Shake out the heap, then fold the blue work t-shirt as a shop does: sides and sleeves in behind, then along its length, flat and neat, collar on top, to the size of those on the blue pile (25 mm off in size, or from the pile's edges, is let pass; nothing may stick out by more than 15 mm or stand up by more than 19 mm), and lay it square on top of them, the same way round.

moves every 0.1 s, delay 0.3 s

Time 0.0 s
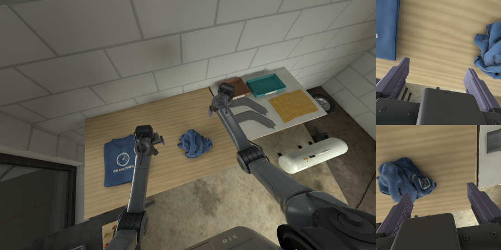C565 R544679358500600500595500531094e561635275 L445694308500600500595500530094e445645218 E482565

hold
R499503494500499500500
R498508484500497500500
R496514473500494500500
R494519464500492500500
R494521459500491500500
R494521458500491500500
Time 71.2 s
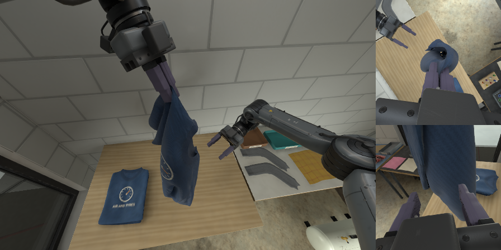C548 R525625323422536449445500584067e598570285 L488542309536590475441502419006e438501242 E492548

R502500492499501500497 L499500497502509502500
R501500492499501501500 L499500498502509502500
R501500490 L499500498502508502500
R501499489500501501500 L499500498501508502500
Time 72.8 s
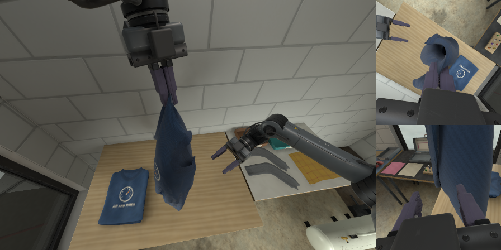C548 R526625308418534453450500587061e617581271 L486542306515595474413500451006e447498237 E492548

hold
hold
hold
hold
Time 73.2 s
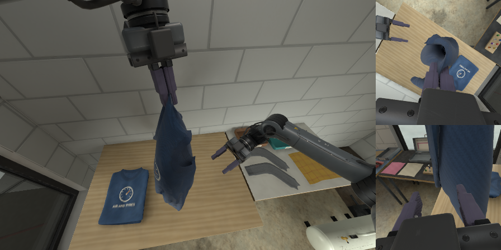C548 R526625308418534453450500587061e617581271 L486542306515595473413500451006e447498237 E492548

hold
hold
hold
hold
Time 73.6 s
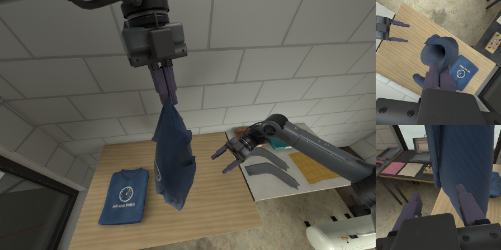C548 R526625308418534453450500587061e617581271 L486542306515595473413500451006e447498237 E492548

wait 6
R496501497500500500496
R490501493500500500490
R485502490500499501500
R482503489499499501484
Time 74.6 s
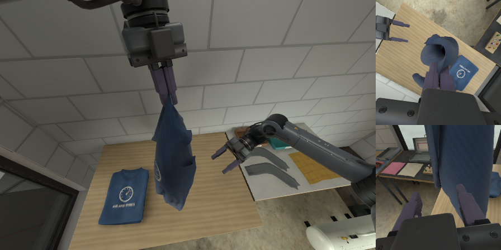C548 R526625308418534453450500587061e617582271 L486542306515595473413500451006e447498237 E492548

R481503488499499501500
R482503488499499501497
R486502490500499501500
R490502493500499501500
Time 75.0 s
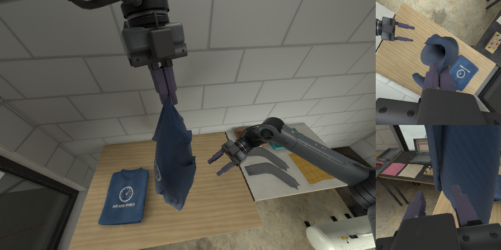C548 R519626304418532452449500586045e617586271 L486542306515595473413500451006e447498237 E492548

hold
hold
hold
hold
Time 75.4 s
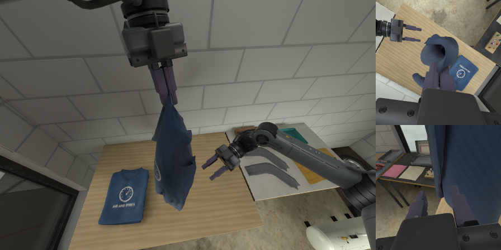C548 R514627300419531451448500585042e616588271 L486542306515595473413500451006e447498237 E492548

R500500500
R499501499
R496502497
R494503494500500500497
R491504492
R490505492
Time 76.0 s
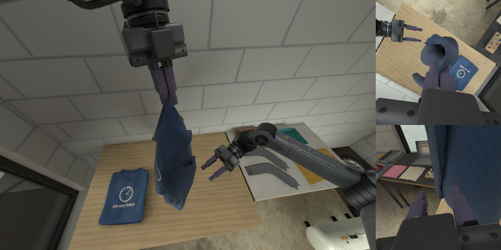C548 R513627300419531451448500585042e616589271 L486542306515595473413500451006e447498237 E492548

R490505492500500500495
R490505492
R489505492
R488505492
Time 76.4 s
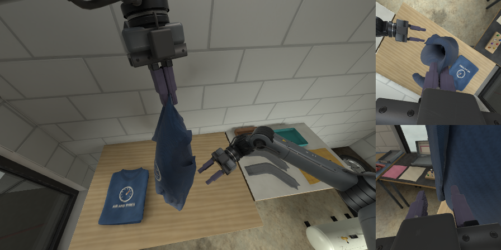C548 R509629296419531451448500585038e615591270 L486542306515595473413500451006e447498237 E492548

R489504492
R489505493
R489505493
R489504494
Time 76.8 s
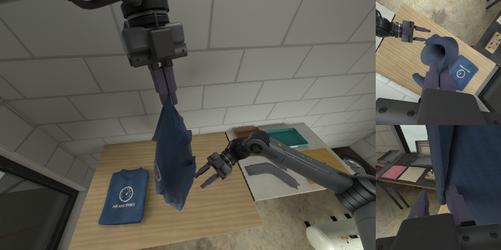C548 R504631293419531451448500585037e614594271 L486542306515595473413500451006e447498237 E492548

R490504494
R491503495
R493502497
R496501498
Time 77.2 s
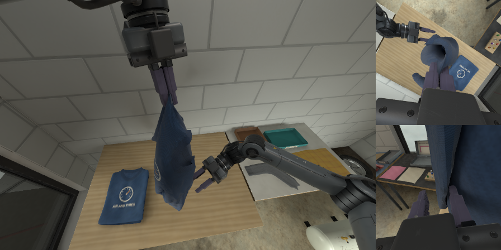C548 R500633290419531451448500585037e612596271 L486542306515595473413500451006e447498237 E492548

hold
hold
hold
hold
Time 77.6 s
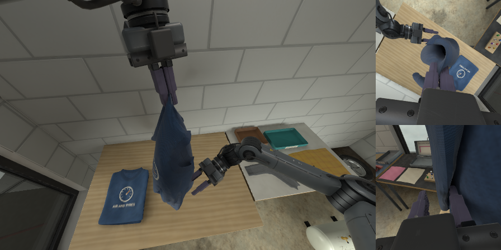C548 R497634288419531451448500585037e611597271 L486542306515595473413500451006e447498237 E492548

hold
hold
hold
hold
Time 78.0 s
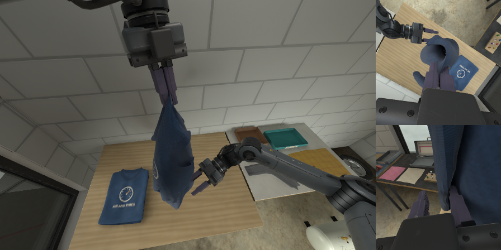C548 R497634288419531451448500585037e611597271 L486542306515595473413500451006e447498237 E492548

hold
hold
hold
hold
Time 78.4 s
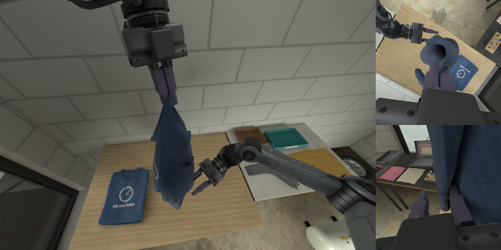C548 R497634288419531451448500585037e611597271 L486542306515595473413500451006e447498237 E492548

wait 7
R497501499
R494502497
R493503495
R494503495
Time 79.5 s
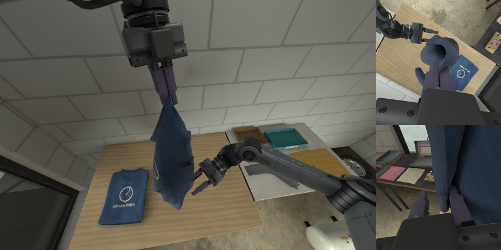C548 R497634288419531451448500585037e611598271 L486542306515595473413500451006e447498237 E492548

R496502497
hold
hold
R501500500500500500463
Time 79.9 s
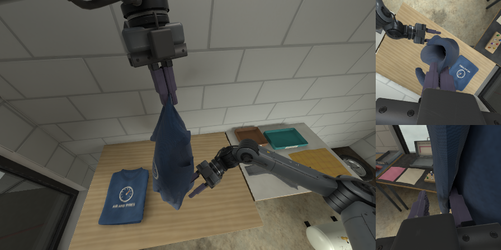C548 R494636286419531451448500585037e610599272 L486542306515595473413500451006e447498237 E492548

hold
hold
hold
hold
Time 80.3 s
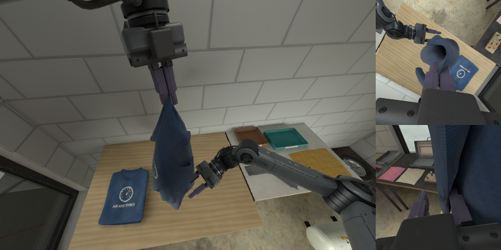C548 R494636286419531451448500585037e610599272 L486542306515595473413500451006e447498237 E492548

hold
hold
hold
hold
hold
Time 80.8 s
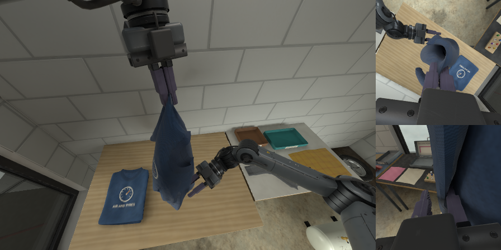C548 R494636286419531451448500585014e610599272 L486542306515595473413500451006e447498237 E492548

hold
hold
hold
hold
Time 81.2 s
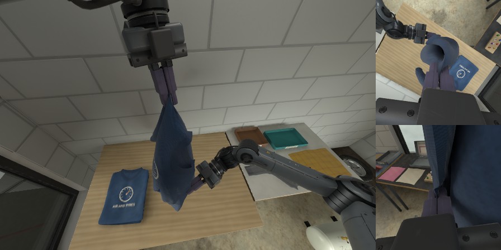C548 R494636286419531451448500585005e610599272 L486542306515595473413500451006e447498237 E492548

R509497506501501499500 L496500501499497500500
R518494513501503497500 L491500502499493499500
R527490520502505495500 L485501503498489499500
R531488523503505495500 L481502503498486499500
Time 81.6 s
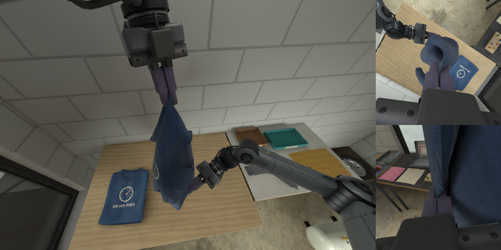C548 R496635287419532451448500586005e611598271 L486542306516595473414500449006e447498237 E492548

R533484524503505495500 L480503503498486498500
R530481523503505494500 L479503503498486498500
R527480522503506494500 L479504504498485499500
R524478521503506494500 L478504503498485499500
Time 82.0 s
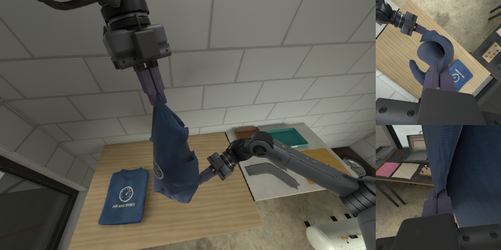C548 R509630297418539459455500589005e618591268 L478543307523594474425500434006e440497237 E492548

R522476520503505493500 L477505502498486498500
R520473519503505492500e505476501 L477506503498486497500
R520470519502505491500 L476507503499485497500
R519466518503505491500 L475508502499485497500
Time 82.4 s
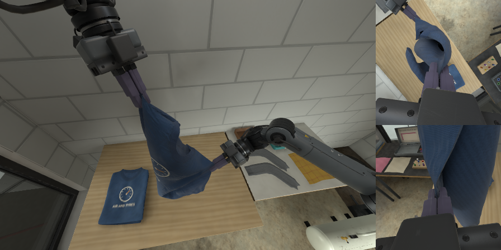C548 R520620306419549468463500593005e622583266 L468545308531592478442500419006e431497236 E492548

R516464517503505491500 L475508502499486497500
R514463516503505491500e497470505 L476509502498486497500
R510461515503505491500e494462504 L477509503498486497500
R505461513502505491500e490460505 L478510504499486497500
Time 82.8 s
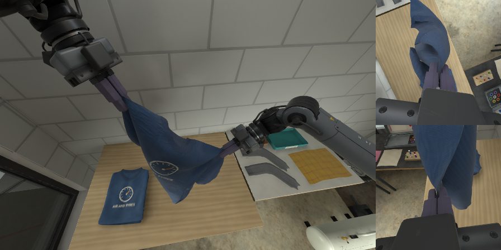C548 R528605314424561477471501596005e623572267 L457549309540590484462501408006e417499235 E492548

R502462512502504491500e487459505 L479511504500486498500
R500462512502504491500e484457504 L481511503500486498500
R499460511502504491500e480453502 L482512504500486497500
R499460510502504490500e477450499 L482513504500487497500
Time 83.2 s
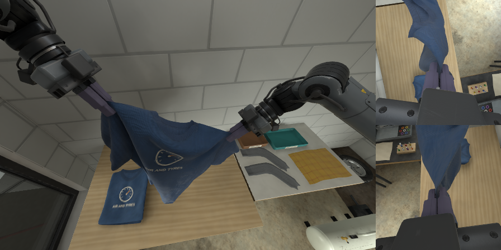C548 R532588320432572484478501598006e619555269 L448553311547588492483500401006e404504234 E492548

R499462509502504491500e476452496 L484512504500488497500
R498465508502503492500e475456493 L486511504500489498500
R498473506501502494500e478465493 L490509503500491499500
R498481504501502496500e484475493 L493506502500494499500
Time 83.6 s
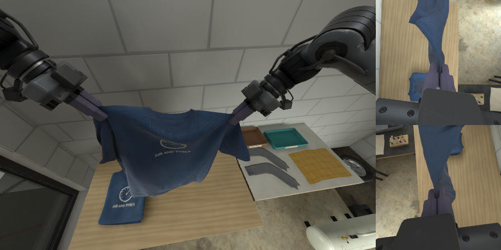C548 R531571324442581490484501599006e609534268 L440559313551586502503500400006e391511231 E492548

R499491502 L496504501500497499500
R499497500
R499499500500500500500
R500500500
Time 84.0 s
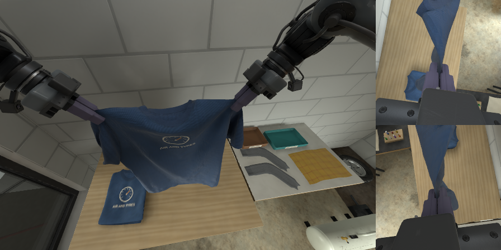C548 R531562326447585493487500599006e602523266 L436562314553585507513500401006e385515230 E492548

hold
hold
hold
hold
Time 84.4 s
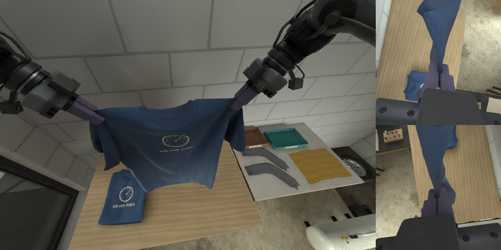C548 R531562326448585493487500599006e602523266 L437562314553585507513500401006e385515230 E492548

hold
hold
hold
hold
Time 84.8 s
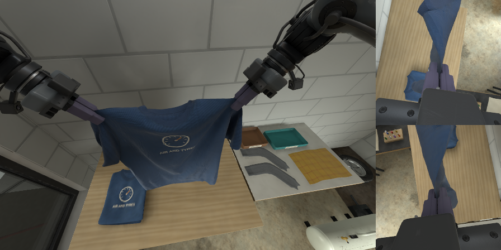C548 R531562326448585493487500599006e602523266 L437562314553585507513500401006e385515230 E492548

hold
hold
R502495500 L498495500e501500502
R504489501e495489494 L496489500e503498503
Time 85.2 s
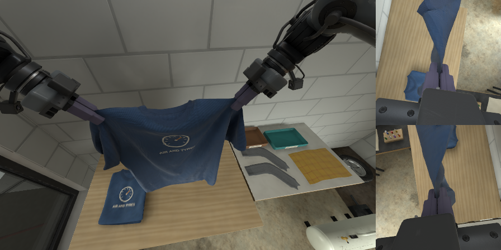C548 R531562326448585493487500599006e602523266 L437562314553585507513500401006e385515230 E492548

R504483501e491482491 L496483500e507495502
R502480503e485479490 L497479502
R500478515e469475495 L496478514
R497479525e456475500 L496479525
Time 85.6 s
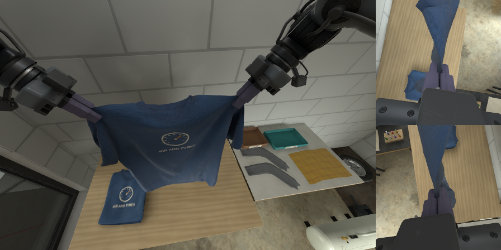C548 R532558326447585493487500599006e600519264 L435558314553585507513500401006e387514231 E492548

R497486519e468485501 L498487519
R500499504 L500500503
R503525485 L502525485
R505546470 L504545471
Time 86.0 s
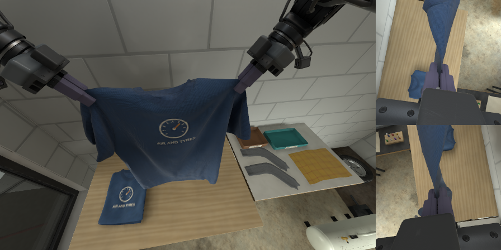C548 R531550334448585493487500599006e585509263 L434550321553585507513500401006e399508236 E492548

R506553464e564541493 L504553463
R504544469 L504544469
R502523483 L502523484
R500497502e497495498 L500497502
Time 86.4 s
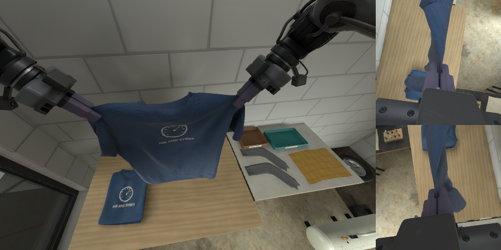C548 R533566323448585493487500599006e607522262 L435566310552585507513500401006e380520230 E492548

R497469521e470471501 L497469521
R496450533e448459505 L495450533
R495444537e431457507 L495443537
R496460526 L497461526
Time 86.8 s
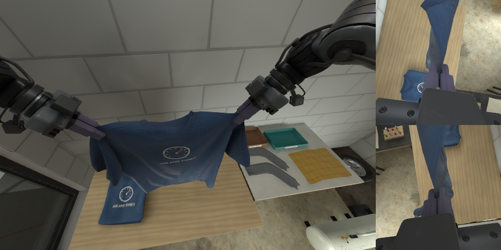C548 R533566323447585493487500599006e607521261 L435566310553585507513500401006e380520230 E492548

L499484510
R502517490 L501517490499500500500
R504543473 L503542473e446528480
R506556463 L504556463e437539473
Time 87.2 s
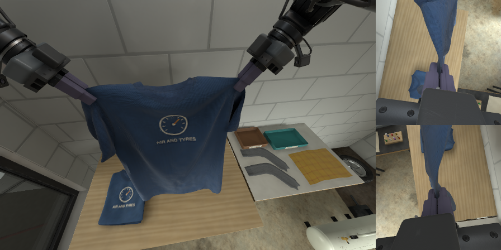C548 R531550334448585493487500599006e586509262 L434550321552585507513500401006e399509237 E492548

R505549465 L505549465501500500500e451537476
R502527480 L503527480e475521486
R500501499 L500501499e498501498
R498477518 L497477518e519484511
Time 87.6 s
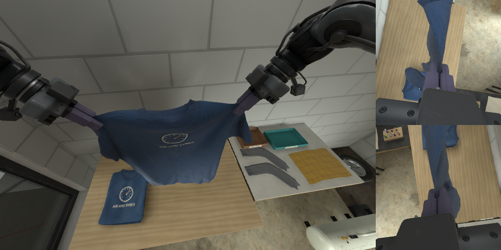C548 R533570320448585493487500599006e611525260 L436570308552585506513500401006e377523229 E492548

R497467525 L497467525e530477516
R497477516 L498477517
R499494504
L500500500
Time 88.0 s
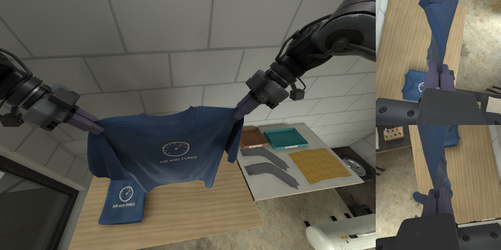C548 R532564325447585493487500599005e604520262 L435564312553585507513500401006e383519232 E492548

hold
hold
hold
hold
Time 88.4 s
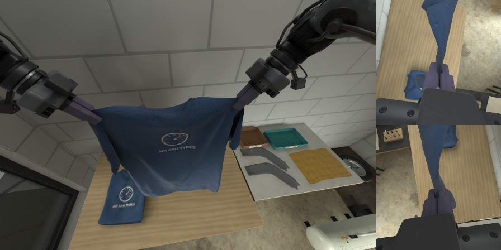C548 R532562326447585493487500599005e602519262 L435562314552585506513500401006e385517232 E492548

hold
hold
hold
hold
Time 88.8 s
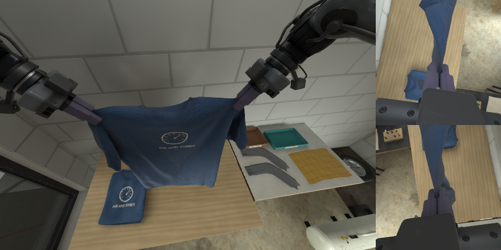C548 R532562326447585493487500599006e602519262 L435562314552585506513500401006e385517232 E492548

hold
hold
hold
hold
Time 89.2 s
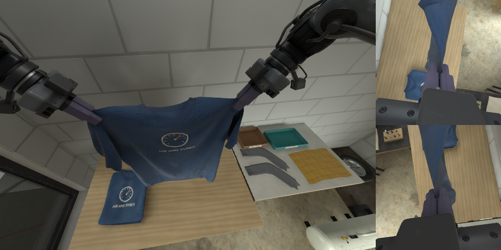C548 R532562326447585493487500599006e602519262 L435562314552585506513500401006e385517232 E492548

hold
hold
hold
hold
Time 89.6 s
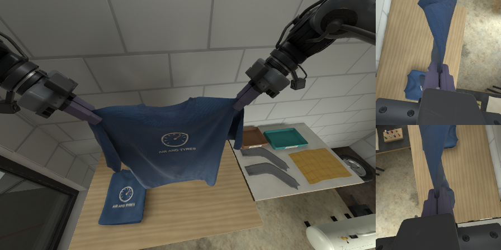C548 R532562326447585493487500599006e602519262 L435562314552585506513500401006e385517232 E492548

hold
hold
hold
hold
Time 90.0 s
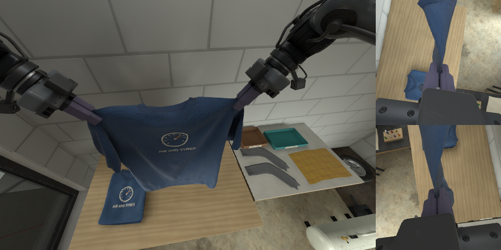C548 R532562326447585493487500599006e602519262 L435562314552585506513500401006e385517232 E492548

hold
hold
hold
B503498500
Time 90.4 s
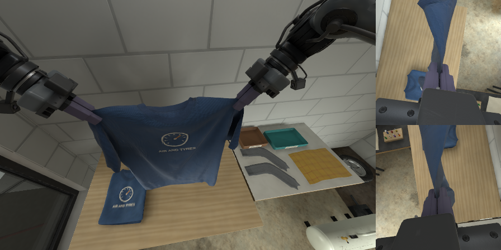C548 R532562326447585493487500599006e602519262 L435562314552585506513500401006e385517232 E492548

B511491500
B521482500
B530474500
B538468500
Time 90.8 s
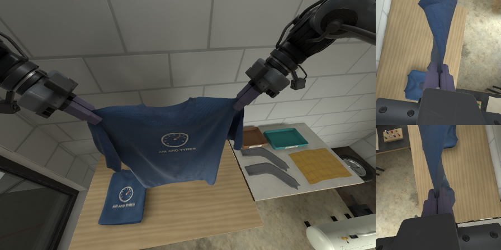C548 R532562326447585493487500599006e603519262 L435562314552585506513500401006e385517233 E492548

B543463500
B546460499
B546460499
B544463500
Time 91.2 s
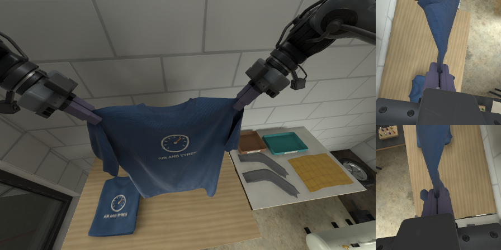C548 R532562326447585493487500599006e602519262 L435562314552585507513500401006e384517232 E492548

B539467500
B533472500
R500500500 B524479500
B514488500
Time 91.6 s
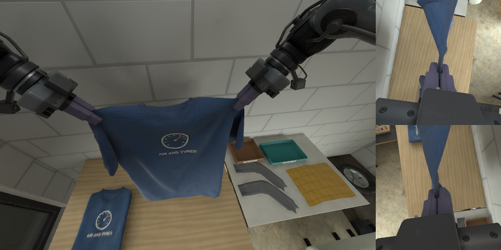C548 R532562326447585493487500599006e602519262 L435562314552585506513500401006e385517232 E492548

hold
hold
hold
hold
